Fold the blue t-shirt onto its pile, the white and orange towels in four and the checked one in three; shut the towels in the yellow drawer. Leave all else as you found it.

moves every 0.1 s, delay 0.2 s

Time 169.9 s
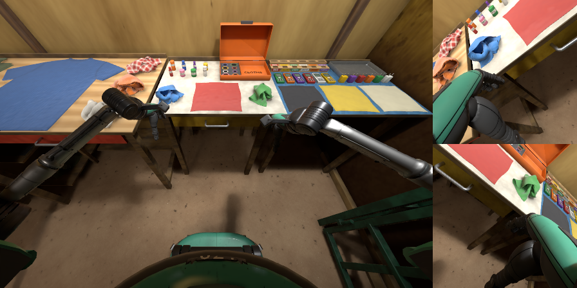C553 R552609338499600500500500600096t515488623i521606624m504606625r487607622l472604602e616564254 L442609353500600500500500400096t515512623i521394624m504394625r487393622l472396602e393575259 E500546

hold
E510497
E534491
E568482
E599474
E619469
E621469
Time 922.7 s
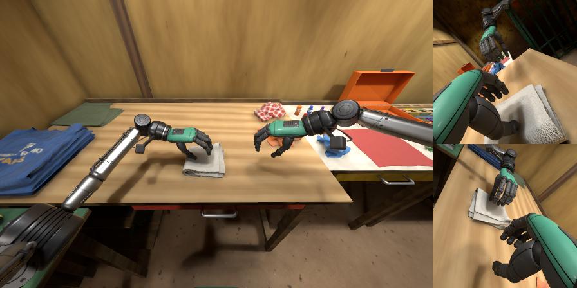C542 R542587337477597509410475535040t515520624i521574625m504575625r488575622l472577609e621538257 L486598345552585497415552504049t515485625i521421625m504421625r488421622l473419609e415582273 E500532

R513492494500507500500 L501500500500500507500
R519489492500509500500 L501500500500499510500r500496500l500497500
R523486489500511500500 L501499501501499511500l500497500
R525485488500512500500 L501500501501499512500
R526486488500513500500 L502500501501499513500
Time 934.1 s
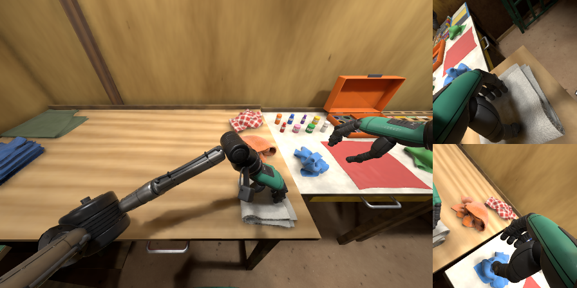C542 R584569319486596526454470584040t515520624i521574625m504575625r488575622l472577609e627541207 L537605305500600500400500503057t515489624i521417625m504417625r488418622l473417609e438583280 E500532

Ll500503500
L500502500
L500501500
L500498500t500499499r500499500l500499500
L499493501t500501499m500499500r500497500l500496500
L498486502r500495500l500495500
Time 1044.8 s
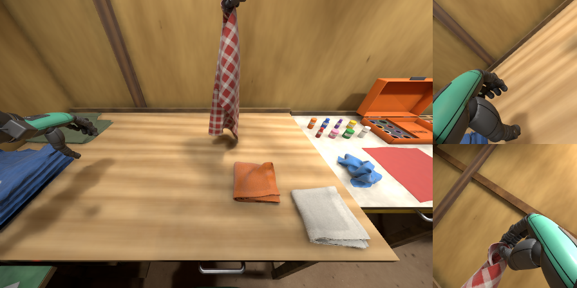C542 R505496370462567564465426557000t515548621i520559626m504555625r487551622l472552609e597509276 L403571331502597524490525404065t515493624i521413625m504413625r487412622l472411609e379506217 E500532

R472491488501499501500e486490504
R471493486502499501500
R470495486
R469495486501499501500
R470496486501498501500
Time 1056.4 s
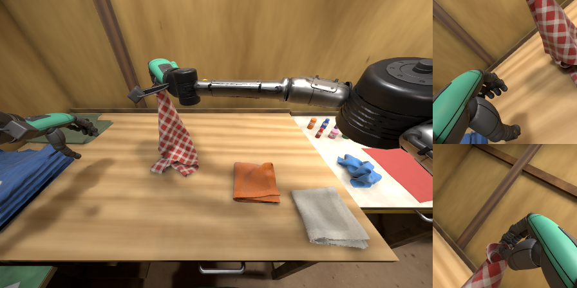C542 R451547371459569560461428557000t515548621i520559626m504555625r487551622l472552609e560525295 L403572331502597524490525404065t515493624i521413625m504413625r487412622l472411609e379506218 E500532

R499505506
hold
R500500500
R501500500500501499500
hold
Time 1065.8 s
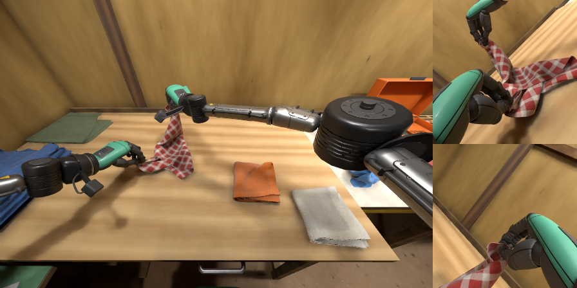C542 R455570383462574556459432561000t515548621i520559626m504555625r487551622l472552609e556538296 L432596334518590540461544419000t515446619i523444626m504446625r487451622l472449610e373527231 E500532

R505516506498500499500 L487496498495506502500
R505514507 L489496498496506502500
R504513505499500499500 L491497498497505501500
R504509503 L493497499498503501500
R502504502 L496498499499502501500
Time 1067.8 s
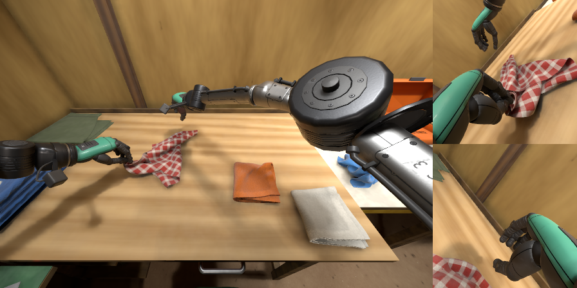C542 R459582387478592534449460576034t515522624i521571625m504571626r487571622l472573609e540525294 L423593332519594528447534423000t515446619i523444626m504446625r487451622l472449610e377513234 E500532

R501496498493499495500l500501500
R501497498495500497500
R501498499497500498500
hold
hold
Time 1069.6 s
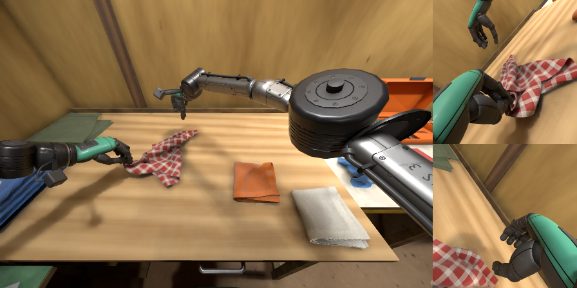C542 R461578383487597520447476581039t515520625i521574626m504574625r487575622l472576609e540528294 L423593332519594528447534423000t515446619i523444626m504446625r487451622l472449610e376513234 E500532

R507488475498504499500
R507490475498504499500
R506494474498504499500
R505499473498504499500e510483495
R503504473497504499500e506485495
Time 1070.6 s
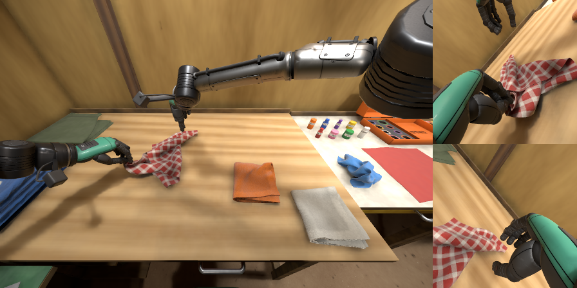C542 R467574356493598516460482590040t515520625i521574626m504574625r487575622l472576609e556510291 L423593332519594528447534423000t515446619i523444626m504446625r487451622l472449610e376513234 E500532

R501511473498505500500
R501511473498505499500
R500511473498505499500
R500512473498505499500
R501512473498505499500e494498499
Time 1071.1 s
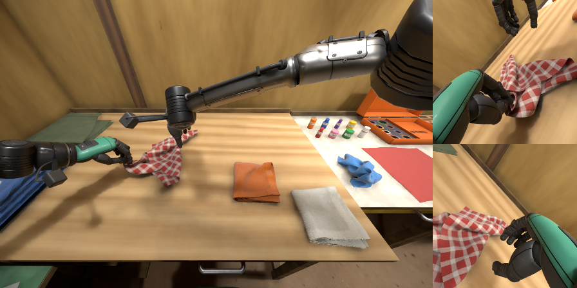C542 R468581342495599514469485594040t515520625i521574626m504574625r487575622l472576609e556507290 L423593332519594528447534423000t515446619i523444626m504446625r487451622l472449610e376513234 E500532

R501512473498505499500e493496498
R501511475498505499500
R501510478498504499500
R501507484499503500500
R500504490
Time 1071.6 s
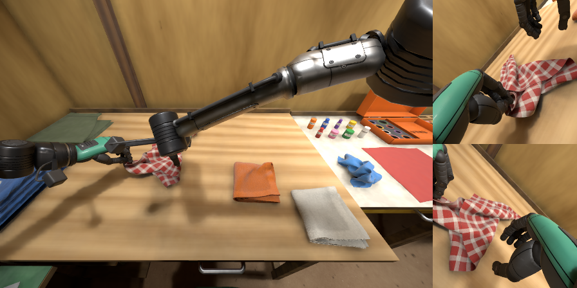C542 R468587327498599511478489597040t515520625i521574626m504574625r487575622l472576609e553506289 L423593332519594528447534423000t515446619i523444626m504446625r487451622l472449610e377513234 E500532

R500502495
hold
hold
hold
R499501500499499500500t500503500i500498500m500499500r500498500l500498500
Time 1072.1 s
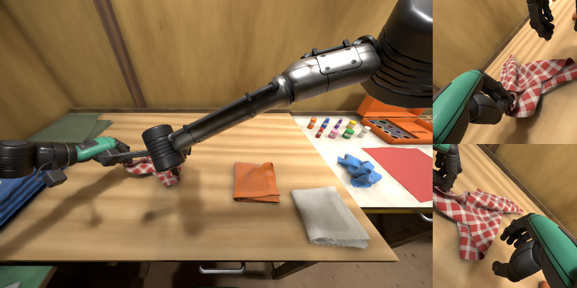C542 R468589322498599510480490597040t515520625i521574626m504574625r487575622l472576609e552506289 L423593332519594528447534423000t515446619i523444626m504446625r487451622l472449610e377513234 E500532

R497503500499496499500t501508498i500496499m500498499
R494506499499492499500t500503500i500499500m500499500e501509504
R491509499499489499500t500499500i500499500m500498500e504516507
R489512499499487500500e503517507
R489512499499486500500t500498500
R488512498499485500500
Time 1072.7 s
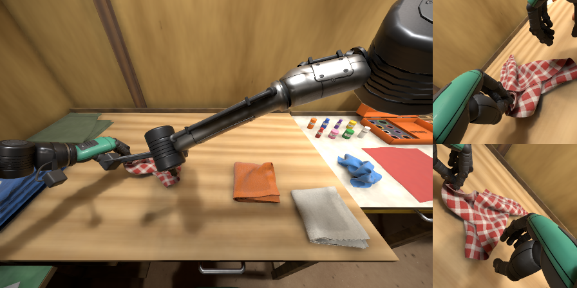C542 R466592322498600508470492595034t515524624i521572625m504573625r487573622l472575609e553510291 L423593332519594528447534423000t515446619i523444626m504446625r487451622l472449610e377513234 E500532

R488513498499485500500
R489514498499485499500e502516505
R491515499499485499500e504521506
R492516500499488500500
R493516499499492500500
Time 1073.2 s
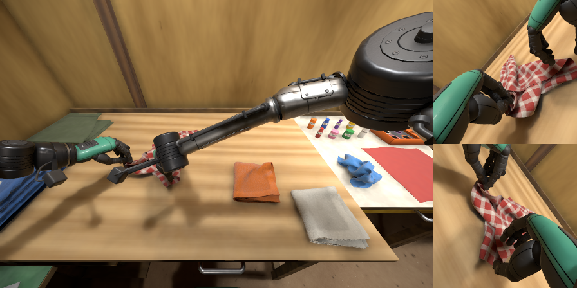C542 R460599321497600505445494583035t515522624i521571625m504572625r487573622l472575609e553517293 L423593332519594528447534423000t515446619i523444626m504446625r487451622l472449610e377513234 E500532

R495515499500495500500
R497514499500496500500e500516503
R498511500e503517503
R500507500500499501500e503513502
R500503500e502507501
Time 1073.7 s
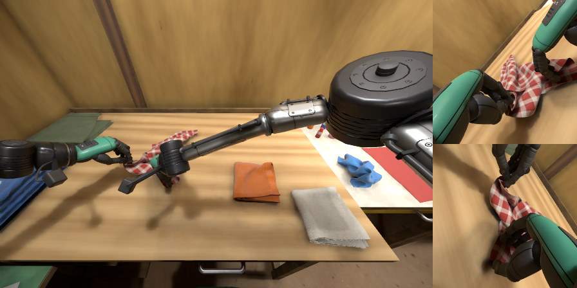C542 R456607321497600504433495574035t515522624i521571625m504572625r487573622l472575609e553525295 L423593332519594528447534423000t515446619i523444626m504446625r487451622l472449610e377513234 E500532

hold
hold
hold
R499502500t500502500i500498500m500498500r500498500l500498500
R499502501t501507499i500496499r500493500l500494500
R499502502t502519496i500491498m500495499l500494500
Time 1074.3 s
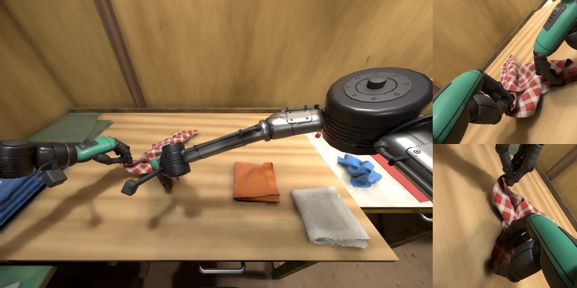C542 R456609321497600504432495573035t515521624i521571625m504572625r487573622l472575609e553528296 L423593332519594528447534423000t515446619i523444626m504446625r487451622l472449610e376513234 E500532

R498502502t503531490i500485496m500492497l500495500
R498502502t503531488i499484495m500491497r500497500l500496500
R499501501t502521491i499487496m500492498r500496500l500496500
R499500501t501511496m500494499r500495500l500495500
R499500501t502512496i500488497m500494499
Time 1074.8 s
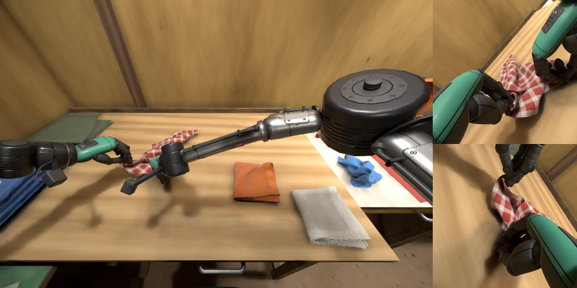C542 R455609322496600504432495573001t517546618i521560623m504564623r487565622l472567609e553529296 L423593332519594528447534423000t515446619i523444626m504446625r487451622l472449610e377513234 E500532

R499501502m500494499r500496500l500496500
R499501502i500487496m501493498r500496500l500497500
R498501502t501512495m501493498r500496500l500496500
Rt501513494i499486495m501493498r500497500
R499501502t501514494i499485495m500493498r500498500
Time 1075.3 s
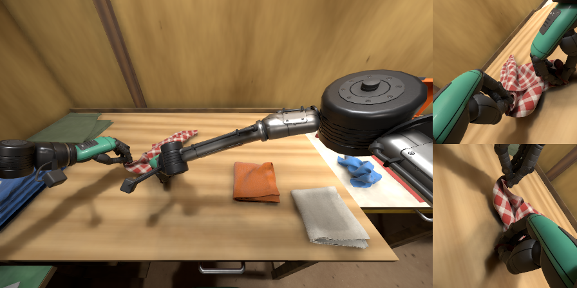C542 R454609322496600504432495573000t517546619i521560624m504561624r487559622l472561609e552529296 L423593332519594528447534423000t515446619i523444626m504446625r487451622l472449610e376513234 E500532

R499501502t501516492i499484494m500493497r500498500l501498500
R499502502t502518491i499483494m500492497
R499502501i499482493r500498500
R499502501l500499500
Rm500493497l500499500
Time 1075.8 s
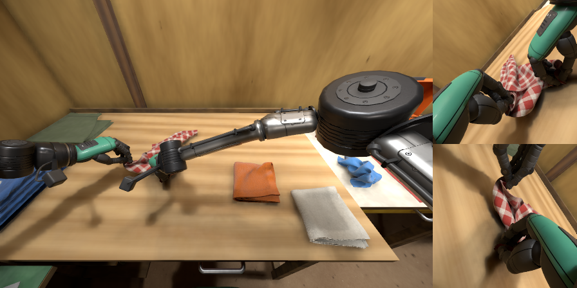C542 R453609323496600504432495573000t517546619i520560625m504558624r487556622l473558609e551529296 L423593332519594528447534423000t515446619i523444626m504446625r487451622l472449610e376513234 E500532

Rt502517492i500482494r500499500
Rt502518491i500482493l500499500
Rt502520490i500481493m501492497l500499500
Ri499480492r500499500
R500502500t502521489l500499500
Rm501491496r500499500l500499500
Rr500499500
Rl500499500
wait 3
R502500500 L500498500
R504496500501500500500 L500496500500501500500
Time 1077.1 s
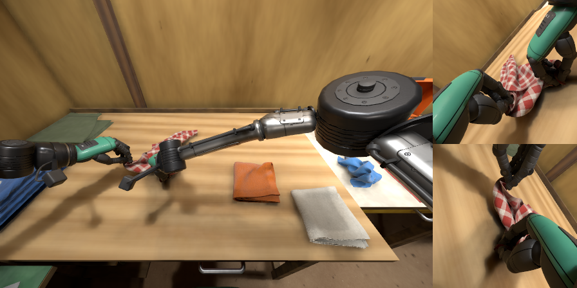C542 R453609324496600504432494573000t517546620i519560626m505557624r487553622l473554609e551529296 L423593332519594528447534423000t515446619i523444626m504446625r487451622l472449610e376513234 E500532

R508491500502500501500 L500493500
R510485501502500502500i501479492 L500490500500502500500
R512481501503500503500r500499500 L500487500500503500500
R513480500503500503500t502522489 L500486500500503500500
R514479500503500503500m500491496l500499500e518488497 L500486500500503500500
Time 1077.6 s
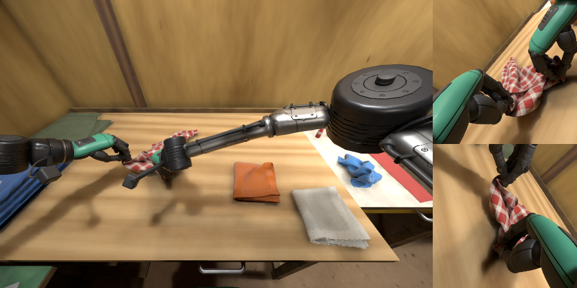C542 R456604324494600507432491573000t518546620i522559626m505556624r487553622l473554609e555527296 L424590332520594528445534424000t515446619i523444626m504446625r487451622l472449610e377510233 E500532

R514479501503500503500e517487496 L500486500500503500500
R513479501503500503500t502522488m500490496r500499500 L500485500500503500500
R512479501503500503500l500499500 L501484500500503500500
R511479502503500502500i494480492 L500484500500503500500
R510478503503500502500r500499499 L500483501
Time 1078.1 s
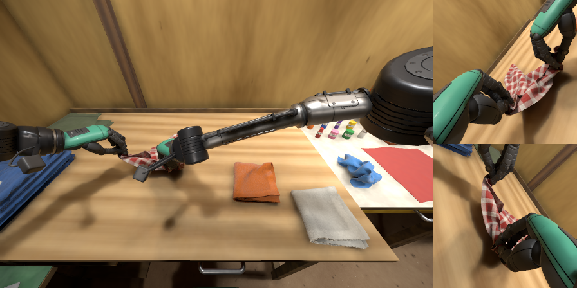C542 R463593325488599513433483572000t517547620i526558626m505557625r487552622l473553609e566522294 L423582332521594527441534427000t515446619i523444626m504446625r487451622l472449610e379505233 E500532

R508478503502501502500t502523488m500490495 L500482501500502499500
R507477503502501502500i495480491m500490495r500499500l500499500e510487494 L501482501
R506476503502501502500r500499500 L501481501501502499500
R506476503502501502500t503524487i494480491m501489495 L501481501
R506477503502500502500i491484493r500499500l500499500 L501481501
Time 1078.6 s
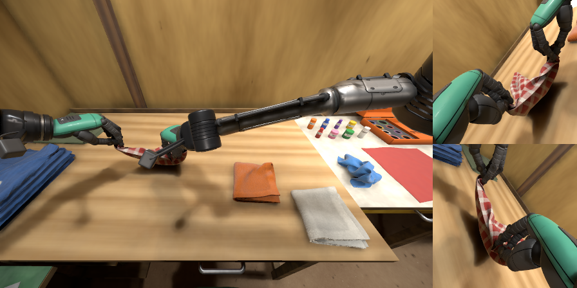C542 R468581327485597518435477572000t516548621i528555626m504556625r487550622l472552610e573517291 L424573333523594526438535429000t515446619i523444626m504446625r487451622l472449610e382500231 E500532

R506477505502500502500r500499500 L502480501500501500500
R505477504502501502500e508488493 L502480502501502500500
R505476504502501502500t505522488i494482492r500499500l500499500 L501480502501502499500
R505476504502501502500m500487494 L500481501
R506476504502501502500 L501481501500502500500
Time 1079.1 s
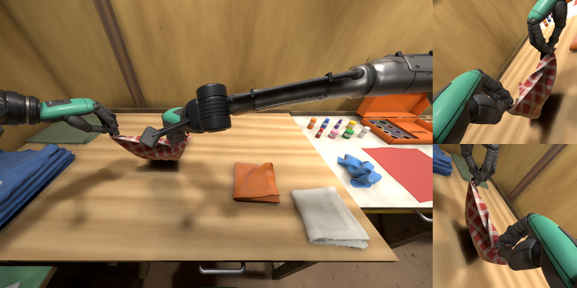C542 R471569329481596521437471572000t513549620i524554626m504557626r487549622l472551610e578512288 L425562334525593527437536432000t515446619i523444626m504446625r487451622l472449610e385496230 E500532

R506477504503501502500i491486493r500499500 L502480501500502500500
R506477504t506522487m502487494 L502480501501502499500
R506477504502501502500i493485492 L501480501
R505476503503501502500t509522488i499481491e507490492 L500481501
R505476503503501502500 L501480501500501499500
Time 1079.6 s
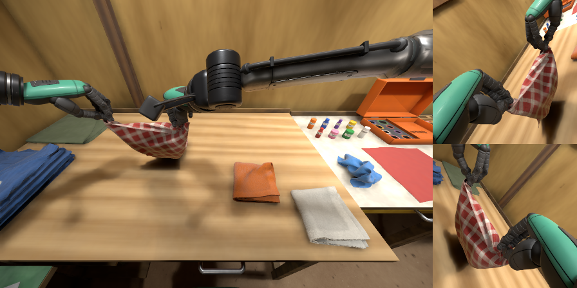C542 R474556331478594525439467572000t508550620i519554625m502559627r487549622l472550610e582508284 L425552334527593527435538434000t515446619i523444626m504446625r487451622l472449610e387492228 E500532

R505476503502500502500i495484492 L502479501501502499500
R505477503502500502500 L501480502
R504476503 L500479502501501499500
R504475503501501501500t508521488i494486493 L501478501501502499500
R503476502501500501500e502491493 L501478501
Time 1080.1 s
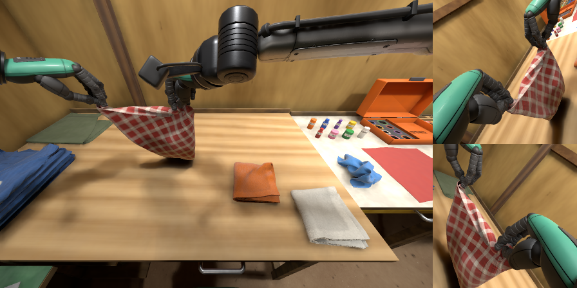C542 R476544333475592530441461570000t511551620i525550624m504560628r487548622l472550610e586504281 L426541335528592527434539436000t515446619i523444626m504446625r487451622l472449610e390489227 E500532

R503476502502500501500i494488494 L501478501501501499500
R503476502502500501500 L501477502
R502475502 L501477501501501498500e500500499
R503476502501500501500 L500478501501501498500e496504499
R502476502502500502500 L500478502502501498500e497502499
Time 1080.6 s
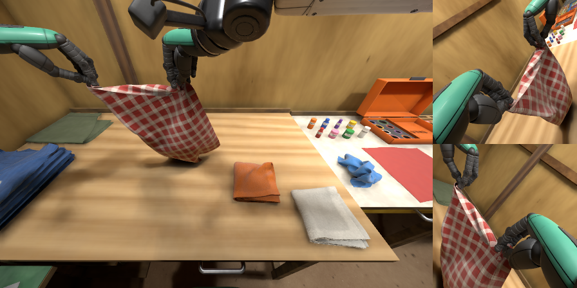C542 R477530335473591532442458570000t510551620i524547623m503559628r487548622l472550610e587500278 L426529336530591528433542438000t515446619i523444626m504446625r487451622l472449610e392486227 E500532

R502475502 L500478502e501498500
R503475501501500501500 L501477501501501499500
R503476501501500501500 L501477501501501499500
R503476502502500501500 L501477502501501499500e500500502
R503476502502500501500 L500478502501501499500e497503502
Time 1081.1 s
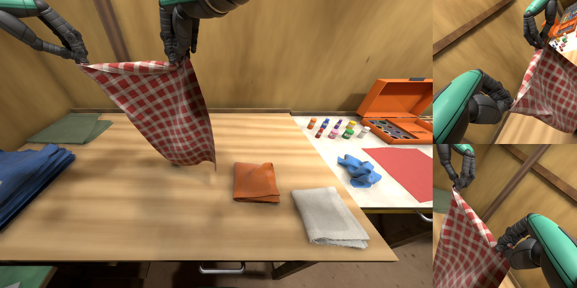C542 R479518336471590534442455569000t510551619i524547623m503560628r487548622l472550610e587497276 L427517337534589530434545440000t515446619i523444626m504446625r487451622l472449610e392487227 E500532

R502477502 L500480501502501498500e499502502
R502481501501500501500 L500482501e501499502
R502486501 L500486501e502499502
R501490501501500501500 L501490500
R501496500
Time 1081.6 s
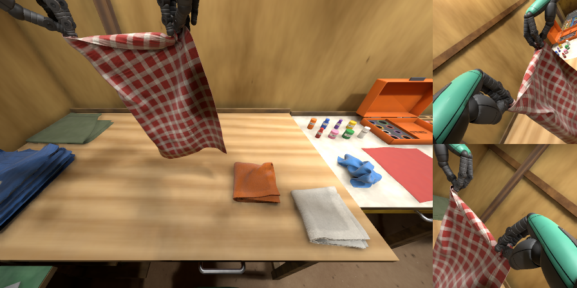C542 R480506337470588536443453567000t510551619i524547623m503560628r487548622l472550610e587496274 L427506337536588531434548442000t515446619i523444626m504446625r487451622l472449610e392487228 E500532

R500498500 L500498500
hold
hold
hold
hold
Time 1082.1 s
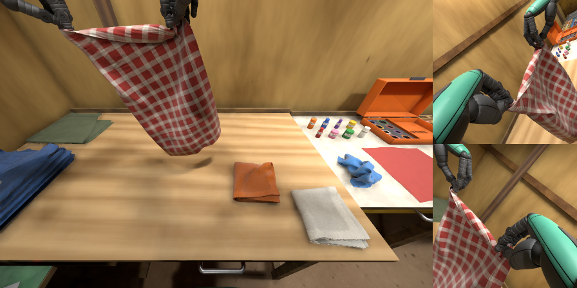C542 R480504337469588537444452567000t510551619i524547623m503560628r487548622l472550610e587495274 L427504337536588531434548442000t515446619i523444626m504446625r487451622l472449610e393486228 E500532

hold
hold
R501500499
hold
hold
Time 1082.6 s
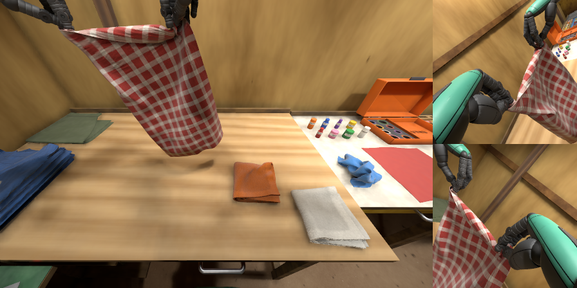C542 R480504337469588537444452567000t510551619i524547623m503560628r487548622l472550610e587495274 L427504337536588531434548442000t515446619i523444626m504446625r487451622l472449610e393486228 E500532

hold
hold
hold
hold
hold
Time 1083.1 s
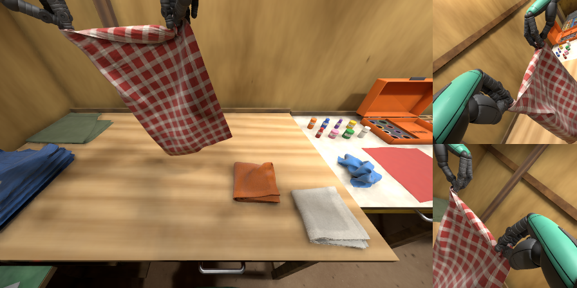C542 R480504337469588537444452567000t510551619i524547623m503560628r487548622l472550610e587495274 L427504337536588531434548442000t515446619i523444626m504446625r487451622l472449610e393486228 E500532

hold
hold
hold
hold
hold
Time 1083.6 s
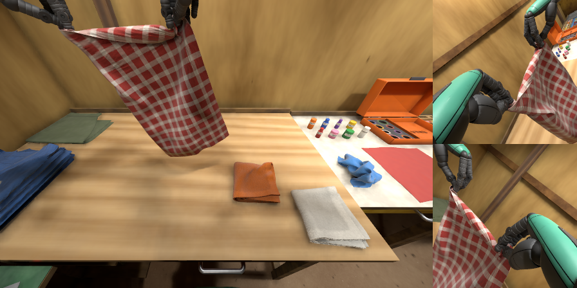C542 R480504337469588537444452567000t510551619i524547623m503560628r487548622l472550610e587495274 L427504337536588531434548442000t515446619i523444626m504446625r487451622l472449610e393486228 E500532

hold
hold
hold
hold
hold
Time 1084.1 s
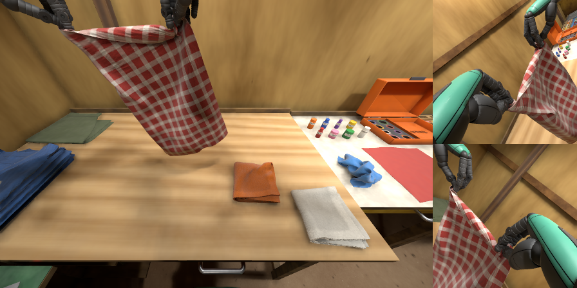C542 R480504337469588537444452567000t510551619i524547623m503560628r487548622l472550610e587495274 L427504337536588531434548442000t515446619i523444626m504446625r487451622l472449610e393486228 E500532

hold
hold
hold
hold
hold
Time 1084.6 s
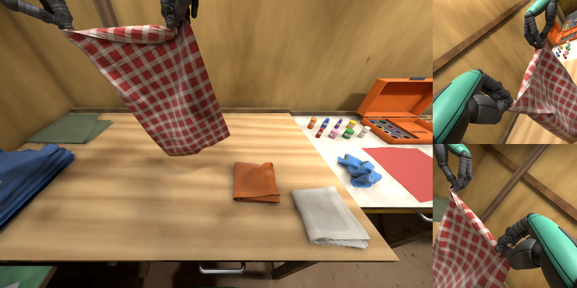C542 R480504337469588537444452567000t510551619i524547623m503560628r487548622l472550610e587495274 L427504337536588531434548442000t515446619i523444626m504446625r487451622l472449610e393486228 E500532

hold
R499500499 L500498499
R498501497 L499496497
R497501495 L498492495
R497501493 L497490493
R496502492 L497488492e497502495
R495503491 L497486491e495505495
